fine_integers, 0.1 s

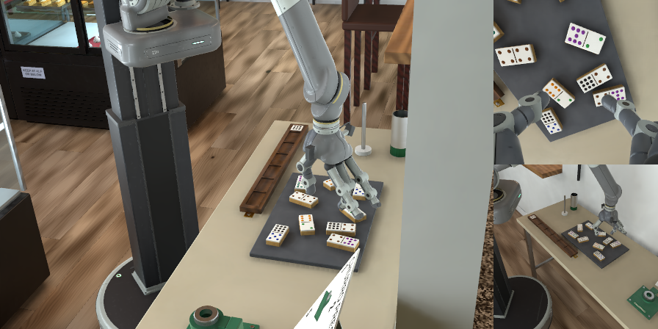R 641 187 110, -1 0 -100, 97 26 -1, 77, tips 0 -51 176, 30 124 157, 0 49 178, -30 122 159. Base. Camera 1799 -590 963, -79 39 -48, 47 88 -6
64111,18745,11027,-19121,-24876,102,7729,0,-5127,17605,3034,12443,15660,0,4932,17844,-3034,12200,15942,0,0,0

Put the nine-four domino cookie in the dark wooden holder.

66390,20088,9110,-14292,-27994,-66,7834,0,-5122,17607,3034,12450,15652,0,4976,17846,-3034,12538,15617,29,0,4
